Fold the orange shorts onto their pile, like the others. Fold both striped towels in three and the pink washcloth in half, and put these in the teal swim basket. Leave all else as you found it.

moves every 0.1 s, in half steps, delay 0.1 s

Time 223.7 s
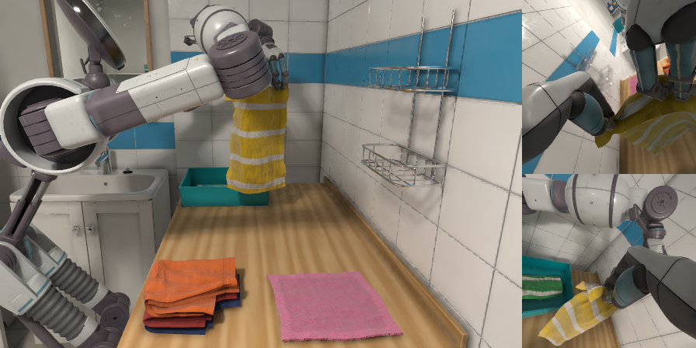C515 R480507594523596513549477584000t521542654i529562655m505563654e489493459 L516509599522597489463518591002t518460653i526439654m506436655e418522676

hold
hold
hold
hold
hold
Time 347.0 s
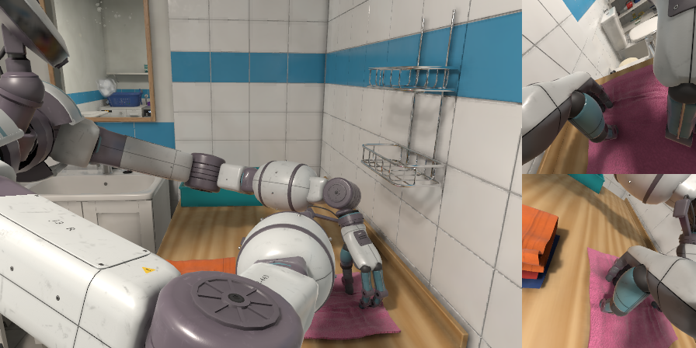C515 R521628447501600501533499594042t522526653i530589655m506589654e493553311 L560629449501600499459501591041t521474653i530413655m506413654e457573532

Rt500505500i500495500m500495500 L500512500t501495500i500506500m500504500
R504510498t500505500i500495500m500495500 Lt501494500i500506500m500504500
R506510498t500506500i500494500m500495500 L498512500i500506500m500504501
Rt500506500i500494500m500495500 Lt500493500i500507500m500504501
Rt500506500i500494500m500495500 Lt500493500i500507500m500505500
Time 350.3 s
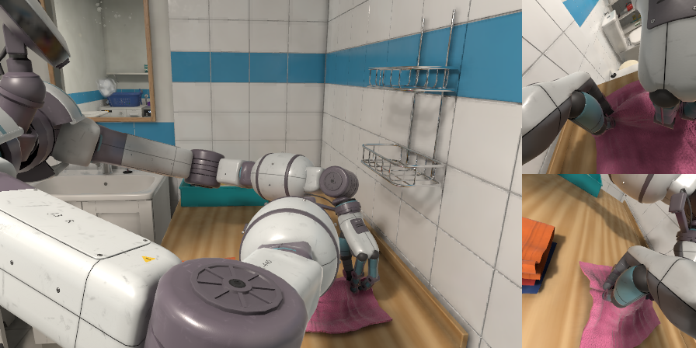C515 R522619447500600501532499595000t522546653i529565654m506563654e493549311 L558620449501600499459501591000t520458654i527437655m505439654e456571535

R488450503498500502500 L488448503e501470516
R484446505 L486444505500498500500e497470520
R482440507t502523491 L480440507e493472524
R478438509 L475436511500498500500
R475438511e506468504 L473438513500498502500
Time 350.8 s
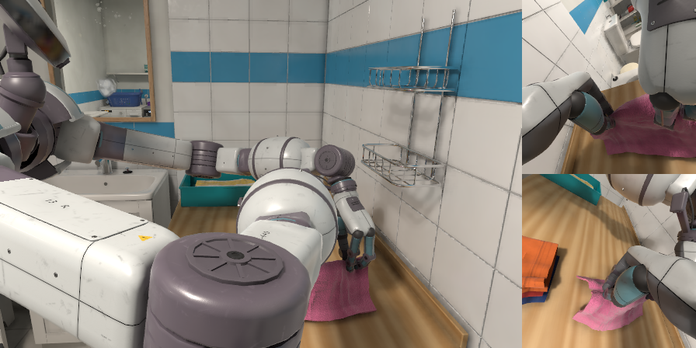C515 R519605448500600500532500595000t522549652i530561653m506564655e494543310 L554606451501600500458501591000t520458654i527437655m505439654e455564539

R471440513e506466504 L471440515
R471442515 L471444519500498500500
R467450517 L467452521500498500500
R467454523 L465458524500496502500
R463458530 L463458530
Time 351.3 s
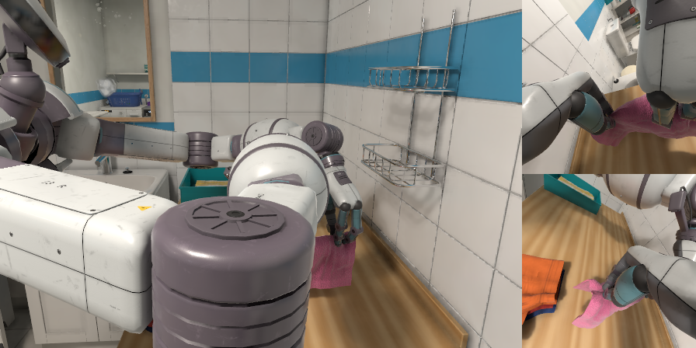C515 R511591451500600500532500595000t522549652i530561653m506564655e495536312 L546592455501600500457500590000t520458654i527437655m505439654e451558546

R462460538 L462458540
R458460546 L458462550500498500500e460480546
R454462554e522476551 L455464558500496500500e454480550
R451466560e523476559 L453468562e448482552
R453470564e523478563 L451472564498498502500
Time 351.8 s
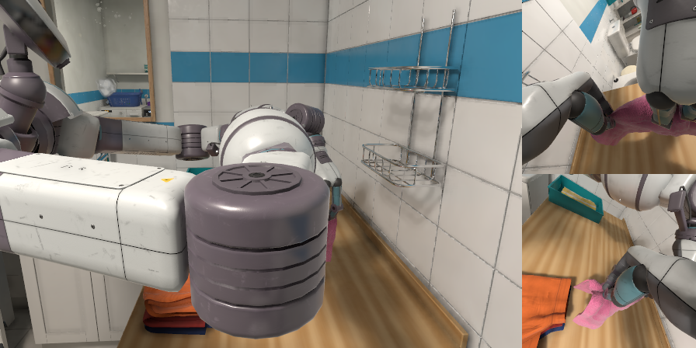C515 R501581462500600500532500595000t522549652i530561653m506564655e500531321 L536582467501600500454500589000t520458654i527437655m505439654e442554557

R453476564e523486571 L453478566500498502500
R455480564e521484571 L455482566500496502500
R453490562e519490571 L455490564
R457490562502500500500e515488569 L457490562
R457496558 L457496562500498500500
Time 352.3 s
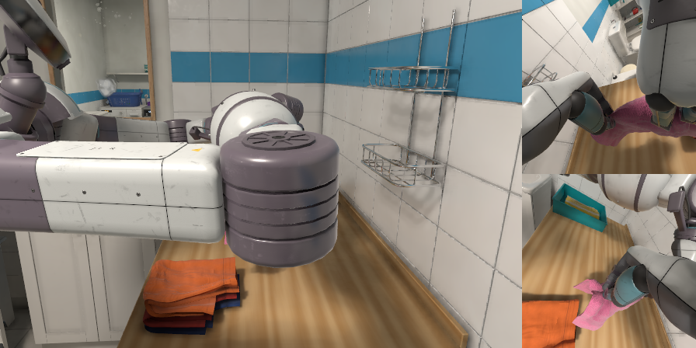C515 R489576478500600500532500595000t522549652i530561653m506564655e505526339 L525577483500600500452501588000t520458654i527437655m505439654e428551569

R459498556 L459498560
R459496556 L461496558
R459496558 L461498558
R461498556 L461500558500498502500
R463500556 L463498556e443486525
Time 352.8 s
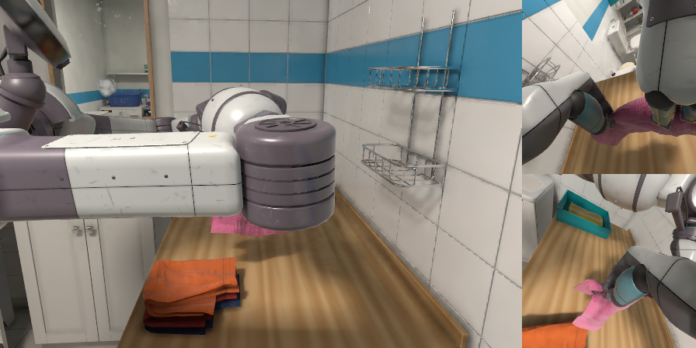C515 R479575493499600500532500595000t522549652i530561653m506564655e508525356 L514576498501600499451501587000t520458654i527437655m505439654e413550577

R466498555 L464500554
R466498553 L466498555
R468500551 L468500553
R470500549 L470498551500498500500
R470500547 L472498549
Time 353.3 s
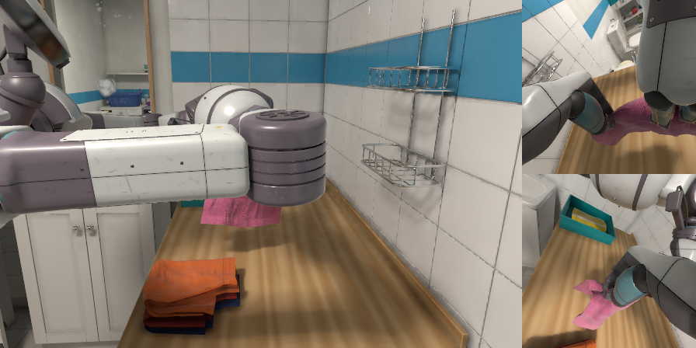C515 R470575506499600500532500595000t522549652i530561653m506564655e508524373 L506576512500600499450501587000t520458654i527437655m505438654e399548582

R472498545 L474500545
R474498543 L474502543
R478500539 L476500539500498502500
R480500535 L480498537
R481500531 L482500533
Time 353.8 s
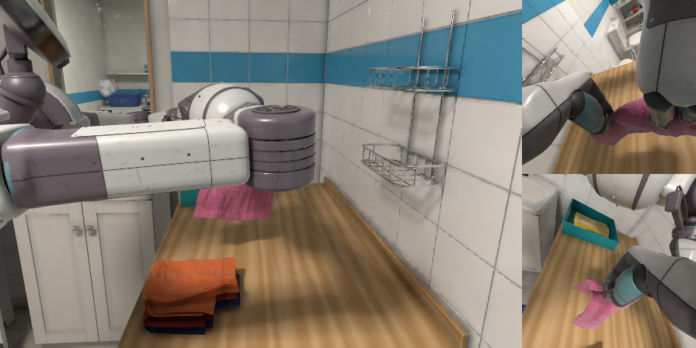C515 R464575517499600500532500595000t522549652i530561653m506564655e507523386 L499576523500600499449501586000t520458654i527437655m505438654e388546585

R483500529 L485500529e472488507
R489500522 L487500519
R494500510 L494500510
hold
hold
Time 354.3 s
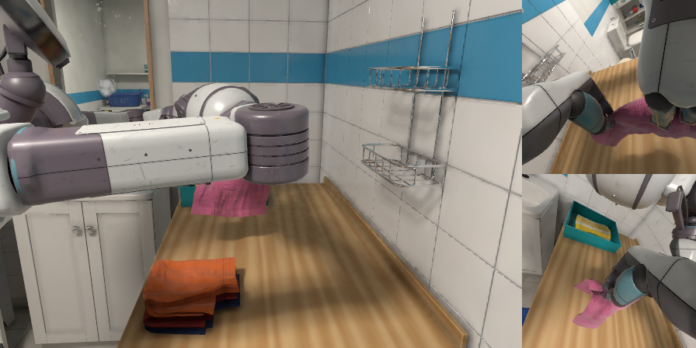C515 R461574522499600500532500595000t522549652i530561653m506564655e505523393 L496576528500600499449500586000t520458654i527437655m505438654e383544587

hold
hold
hold
hold
hold
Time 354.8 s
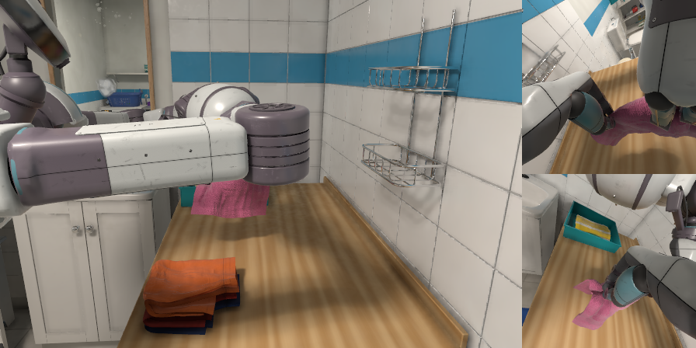C515 R461574522499600500532500595000t522549652i530561653m506564655e505523393 L496576528500600499449500586000t520458654i527437655m505438654e383544587

hold
hold
hold
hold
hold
